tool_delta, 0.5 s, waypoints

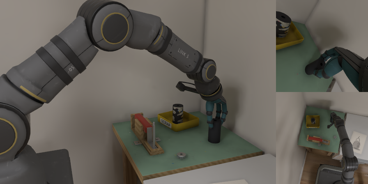R 237 324 754, 0 100 0, 76 0 65, 31, tips 12 17 104, 20 60 105, 6 60 105. Base. Camera 388, -1 28 96, 100 2 0

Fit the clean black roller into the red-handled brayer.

R501498443500500500485t501510498i499494499m500495498
